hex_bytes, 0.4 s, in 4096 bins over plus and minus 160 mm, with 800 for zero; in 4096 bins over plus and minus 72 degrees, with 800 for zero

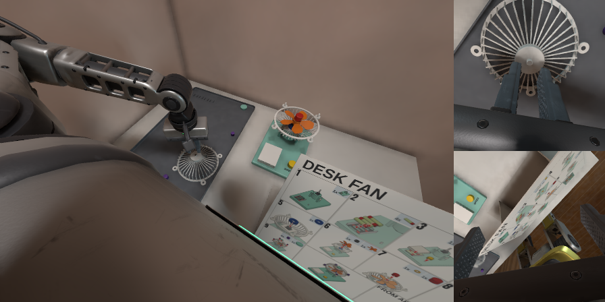R 380 53 28, 0 100 0, 38 0 -92, 110. L -108 411 274, 0 100 0, -100 0 -6, 20. Base. Head 32 57. Camera 508, 0 84 54, 100 0 0

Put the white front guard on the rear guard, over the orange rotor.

8008008008008008000007FD808893800800800D12800800800800800
